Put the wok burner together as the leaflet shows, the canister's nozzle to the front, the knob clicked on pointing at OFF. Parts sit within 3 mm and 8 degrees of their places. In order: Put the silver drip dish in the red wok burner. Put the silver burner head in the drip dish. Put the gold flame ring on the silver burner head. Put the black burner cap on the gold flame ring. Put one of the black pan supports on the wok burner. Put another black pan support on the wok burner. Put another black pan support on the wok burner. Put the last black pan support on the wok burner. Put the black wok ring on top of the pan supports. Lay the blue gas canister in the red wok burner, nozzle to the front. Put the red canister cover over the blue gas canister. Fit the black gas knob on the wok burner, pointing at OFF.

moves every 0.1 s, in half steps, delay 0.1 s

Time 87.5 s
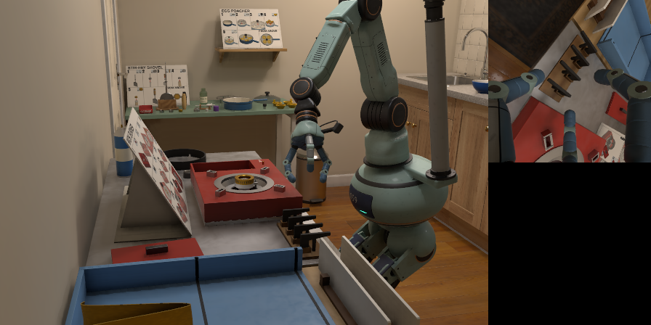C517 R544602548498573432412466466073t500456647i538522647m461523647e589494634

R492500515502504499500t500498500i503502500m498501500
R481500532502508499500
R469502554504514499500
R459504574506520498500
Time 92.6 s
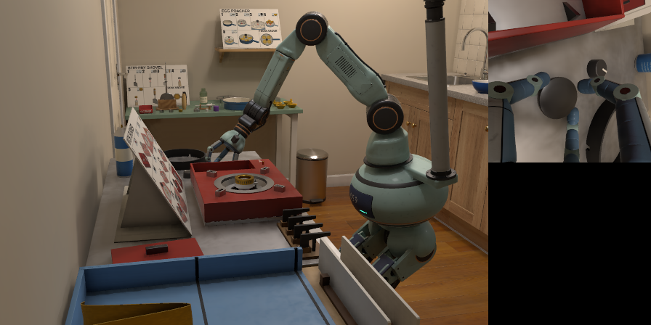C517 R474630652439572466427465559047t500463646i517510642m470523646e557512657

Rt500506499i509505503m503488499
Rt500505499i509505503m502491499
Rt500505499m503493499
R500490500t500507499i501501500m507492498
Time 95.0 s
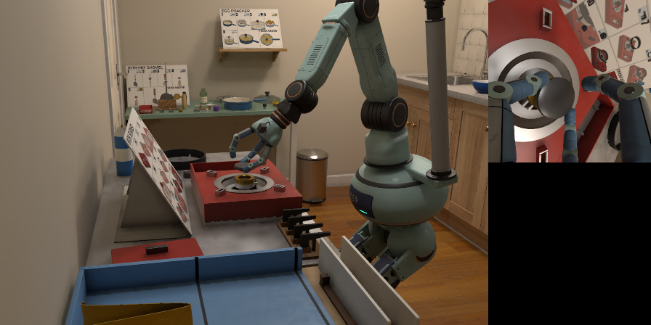C517 R499603581431572490451465580054t500462647i523513644m466521647e586496630

Ri501501500m507490498
Ri502501500m507491498
Ri501501500
Rt500509498i499500500m509490497
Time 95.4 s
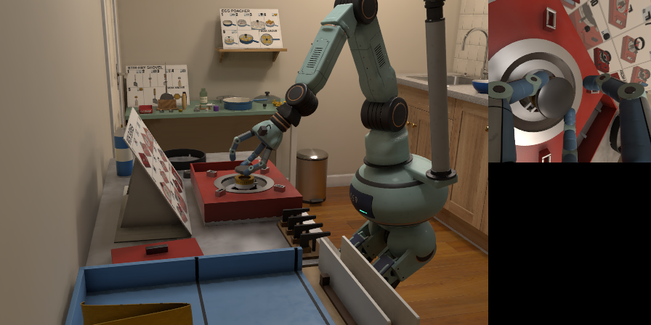C517 R499604581431572489451465580055t500461647i525514645m465520647e585497630

Rt500510498i497499499m511489497
Ri497498499
R500502500
R500506500499500498500i501500500m510489497
R500508500t500509498m509490497
R499510498497500497500t500508498i502501501m508490498
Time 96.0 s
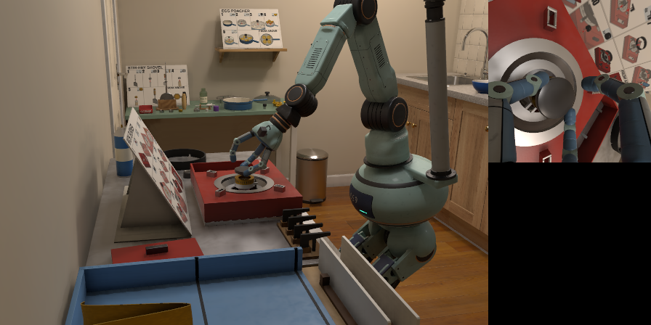C517 R499605581432572489451466580054t500462647i523513644m465520647e585497629

R499512498
R498510501
R500510500
R500510500
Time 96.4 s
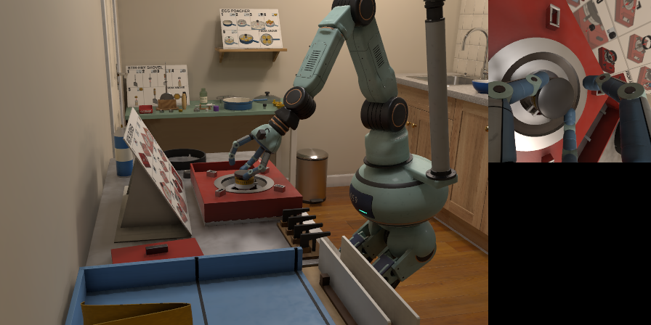C517 R499608580433573488450468580055t500462647i524514645m465520647e583498629

R500510500
R501508502
hold
R500502500
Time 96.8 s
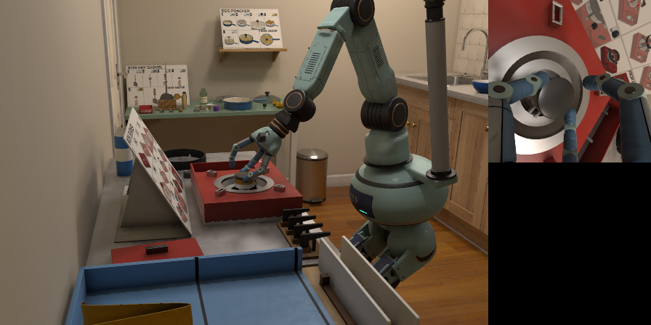C517 R499609580433573488450468580055t500462647i524514645m466521647e582498628

hold
R500500500
hold
hold
Ri501501500m506490498
hold
R500500500
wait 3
Rt500505499m504494499
Rt500501500m501499500
Rt500498500i502501500m498501500
Rt500496500i504502500m496502500
Rt500493500i510506501m493503500
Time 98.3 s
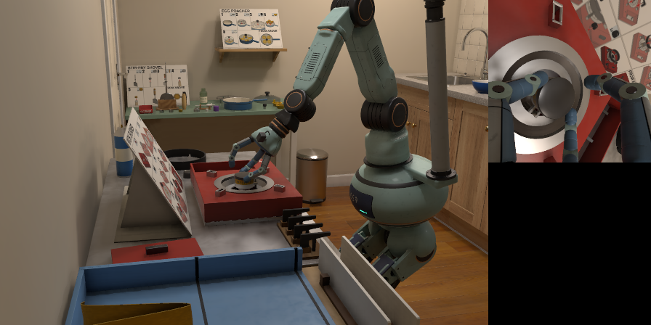C517 R499609580433573488450468580057t500460647i526515645m466522647e582498628

Rt500493500i511506501m494502500
Rt500497500i509505501m498500500
Ri506503501
Rt500501500
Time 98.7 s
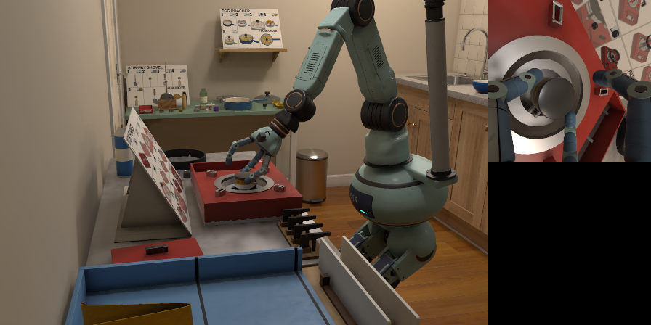C517 R499609580433573488450468580075t500454647i537521646m460524647e582498628

hold
hold
R500486500t500510500i492495500m508495499
R501474497t500512500i490494500m510493499
R516470478496504499500t500512500i489494500m510493500
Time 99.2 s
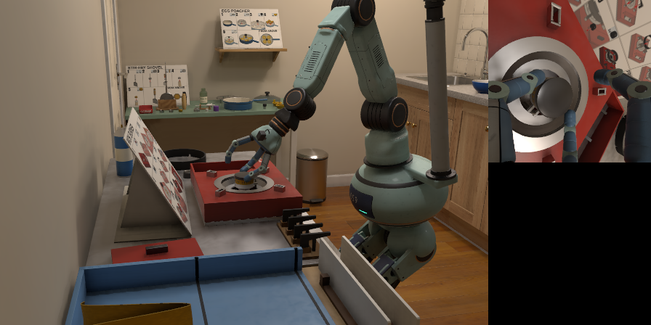C517 R499607580433573488450468580066t500459647i536520647m464521647e583498628

R532472456492508496500t500513500i489494500m510494500
R550486435490512495500t500512500i489494500m510494500
R561502421486514496500t500508500i490495500m511494500
R564508414484514495500t500506500i495497500m505498500
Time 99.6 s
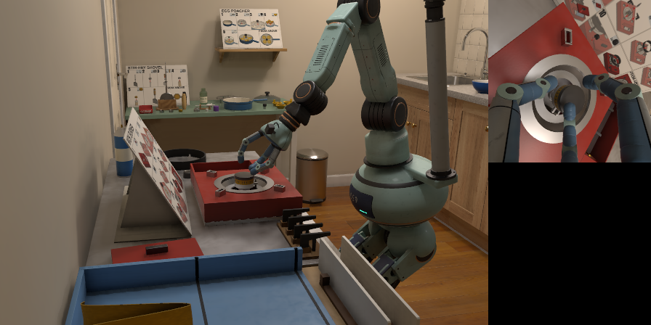C517 R506603572434574488454473585040t500473647i524514647m475515647e587497628

R564508412485514494500i497498500m505498500
R564508414485516494500t500504498i496497498m504498498
R566510413485516494500t500501500i499499500m501499500
R566510413485514494500m500499500
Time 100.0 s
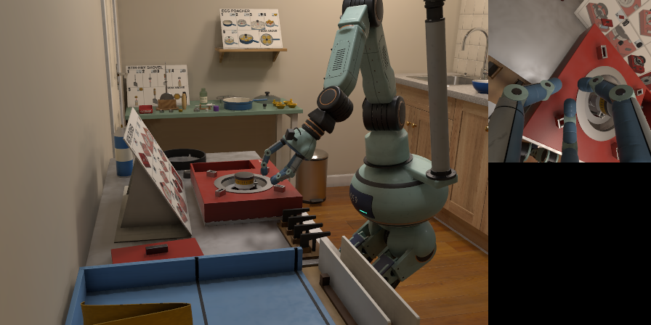C517 R522605551435575487465486593024t500480646i517510646m482511646e588499619

R563514416484514495500m500500501
R553528430485514494500
R538538448488512495500
R519540468
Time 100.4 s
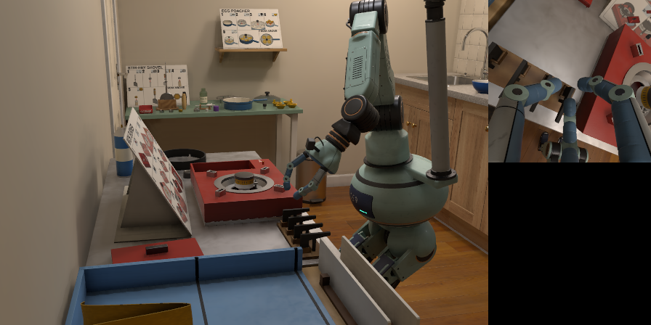C517 R535610534437576486476497597025t500480647i518510647m482511647e590504607

R503534489496502499500
R497518499
hold
hold
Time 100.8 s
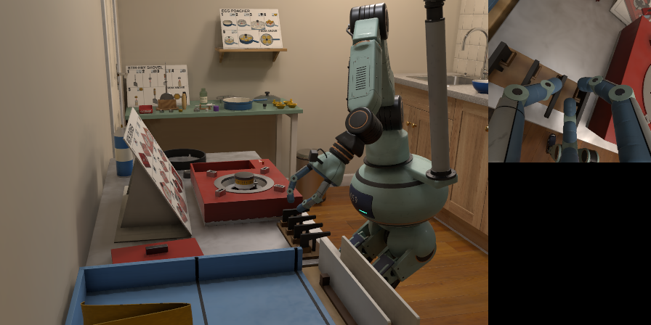C517 R537615531437576486478500597025t500480647i518510647m482511647e589508602

hold
R495510497500502500500
R489522493
R487532492500502500500
R489538493500502500500
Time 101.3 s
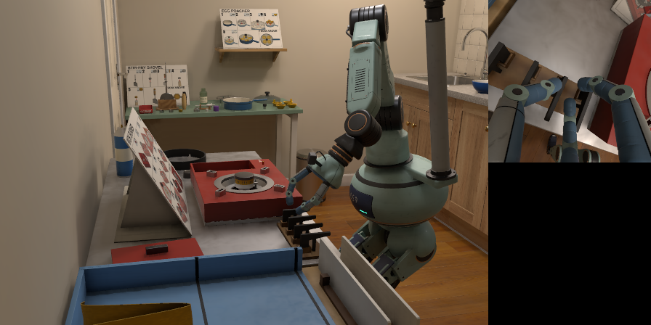C517 R536618531437576486479500598025t500480647i518510647m482511647e588509600

R492534496500502500500
R495526497
R497514499
R498504501
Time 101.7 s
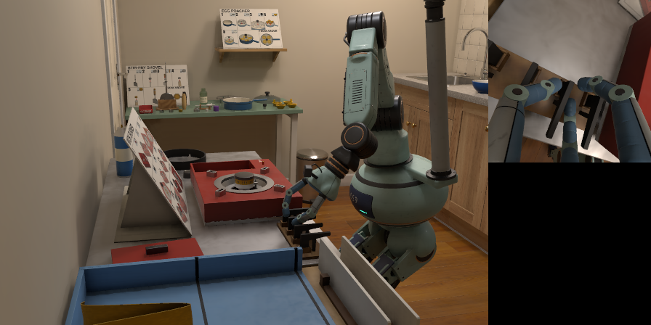C517 R534625529437577487480500598025t500480647i518510647m482511647e586514595

hold
hold
Rt500506500i495498500m505497500
hold
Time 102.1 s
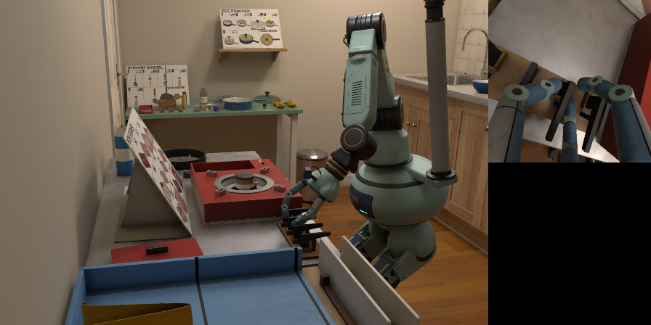C517 R533625529437577487480500598025t500480647i518510647m482511647e586514595

Rt500506500i495497500m505497500
Rt500506500i495497500m505497500
Rt500506500i495497500m505497500
Rt500500499i495497499m503498499
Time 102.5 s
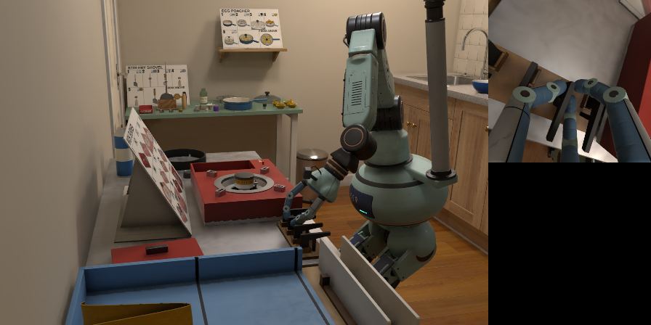C517 R533625529437577487480500598011t500487647i512508647m488507647e586514595

Ri494496499m500499499
Ri494495499
Rt500503499i499498499m502498499
Rt500512495i491494493m512493493
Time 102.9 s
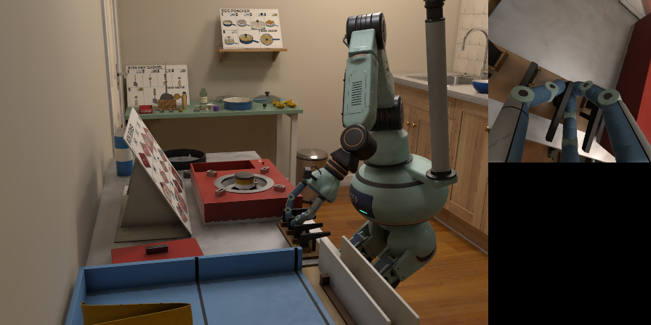C517 R533625529437577487480500598008t500485647i507505647m489507647e586514595

Rt500519490i482488486m521488486
Rt500523487i477484481m523485482
Ri479484482m520485484
Rm521486483
hold
R500498500
R500484500
